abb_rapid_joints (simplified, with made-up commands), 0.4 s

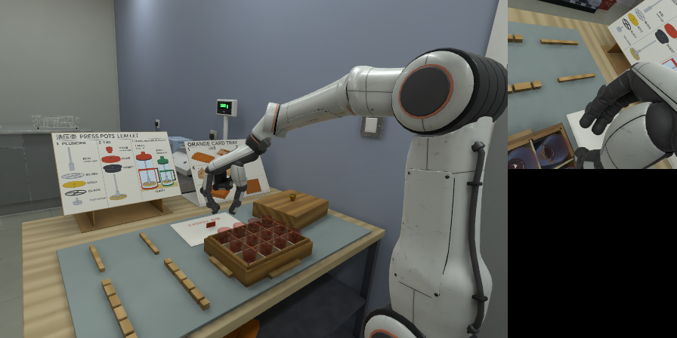R joints 16 0 104 16 68 -86, 580 -22 993, 0 0 -100, 79 61 0, 29, tips 21 40 176, 33 89 178, 9 91 178, -14 57 94, -31 56 84. Torso joints 370. Base. Camera 4 405 1278, 71 -66 -23, -67 -74 6
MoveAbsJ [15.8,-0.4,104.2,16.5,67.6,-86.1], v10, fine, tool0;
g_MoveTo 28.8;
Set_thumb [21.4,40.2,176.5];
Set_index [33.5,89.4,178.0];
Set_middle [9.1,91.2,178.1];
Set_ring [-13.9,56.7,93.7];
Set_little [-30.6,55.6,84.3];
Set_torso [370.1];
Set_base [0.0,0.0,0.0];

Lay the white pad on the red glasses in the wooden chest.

MoveAbsJ [13.4,3.0,100.1,12.3,56.4,-62.7], v150, fine, tool0;
g_MoveTo 15.2;
Set_thumb [21.5,46.6,176.5];
Set_index [33.5,83.2,177.8];
Set_middle [9.1,84.6,178.1];
Set_ring [-13.9,56.9,93.4];
Set_little [-30.3,55.6,84.3];
Set_base [0.0,-0.2,0.0];
